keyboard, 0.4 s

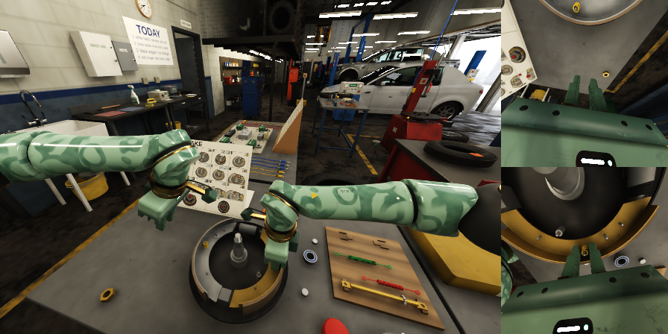R 67 442 255, 1 100 0, 26 0 97, 18. L -212 324 287, -36 93 10, -26 0 -97, 18. Base. Head 14 31. Camera 1394, 0 51 86, 100 0 0

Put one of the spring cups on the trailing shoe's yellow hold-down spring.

R> d4 r27 w3 e1
